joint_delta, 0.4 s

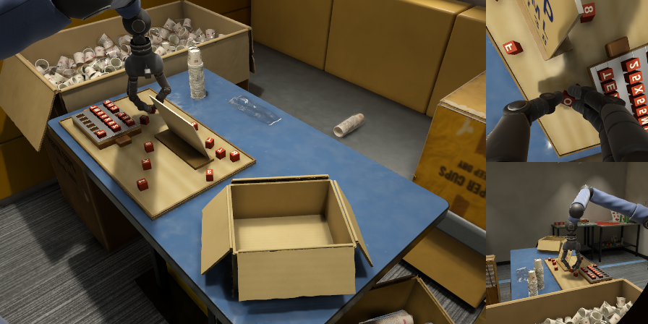R joints -29 118 17 104 -70 19 3, 644 -648 824, 0 0 -100, -42 91 -1, 10, tips 0 -18 176, 15 10 175, -15 20 179. Torso joints 484. Base. Camera -432 -1117 1492, 77 13 -62, 16 -99 0

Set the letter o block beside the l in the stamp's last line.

R569501464576500492885490t500507497i500500500m500489496 B500500500
